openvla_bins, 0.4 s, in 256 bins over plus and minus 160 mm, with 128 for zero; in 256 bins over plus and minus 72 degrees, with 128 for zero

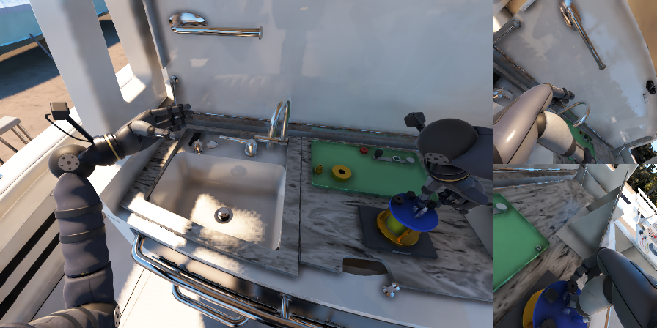R 422 89 502, 0 70 72, 100 0 1, 11, tips 16 28 124, 15 64 126, 6 45 63, -10 42 56, -22 42 51. L -145 -94 490, 100 -6 -4, 1 66 -75, 96, tips 15 12 123, 21 -106 124, 4 -106 125, -13 -107 122, -28 -104 102. Base. Camera 542, 0 -70 -72

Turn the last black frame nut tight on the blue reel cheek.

128 128 128 128 84 83 38 128 127 128 128 131 128 128 127 130 128 127 129 128 127 129 128 128 128 128 128 128 255 128 128 128 128 128 128 128 128 128 128 128 128 128 128 128 128 128 128
